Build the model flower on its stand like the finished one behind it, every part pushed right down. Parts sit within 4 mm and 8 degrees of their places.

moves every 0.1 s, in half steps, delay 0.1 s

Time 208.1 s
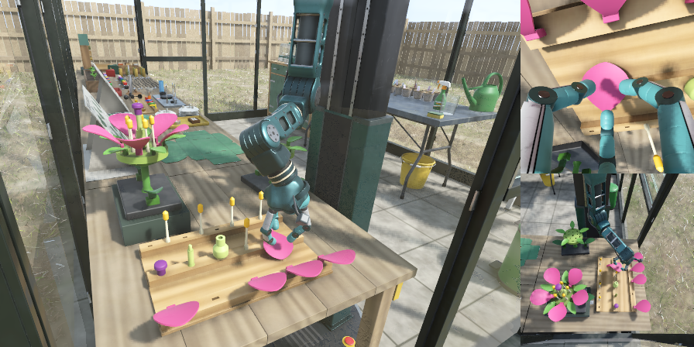C524 R514608404495599515403491523038t500475652i522513652m473516653e527538458

R493496519535494508500
R494498517535494508500
R494500517535496510500
R496500518533496510500
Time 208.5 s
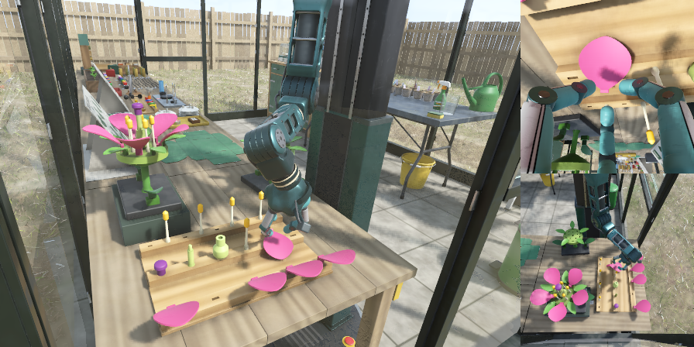C524 R513606408487592538403480515034t500475652i522513652m478513653e525537450

R496500516529496508500
R496498511523496508500
R497498508513498505500
R499500504506500502500
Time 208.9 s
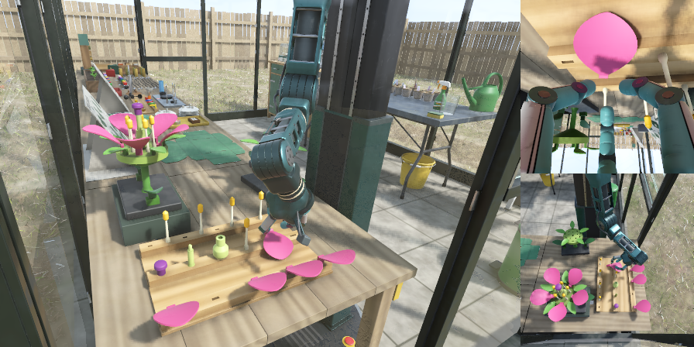C524 R512606412479580556405471507034t500475652i522513652m478513653e524535442

hold
hold
R507504492494508498500t500501500i499499500m502499500
R510512491490514498500t500504499i495497498m506497498
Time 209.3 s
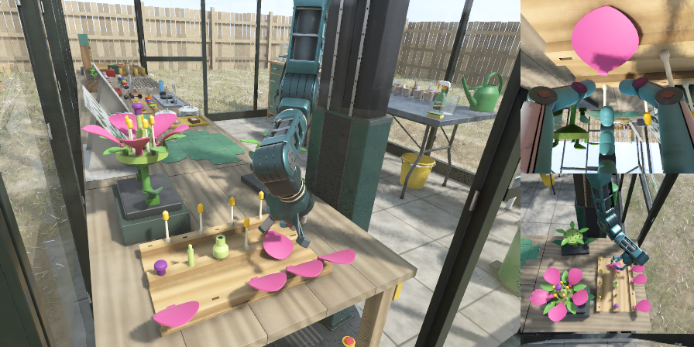C524 R511606412479579558405469506034t500475652i522513652m478513653e523535441

R500524519492512499500t500501500i499499500m501499500
R487534553t500505498i494496497m507496497
R486538557t500499501i501501501m498501501
R490536539
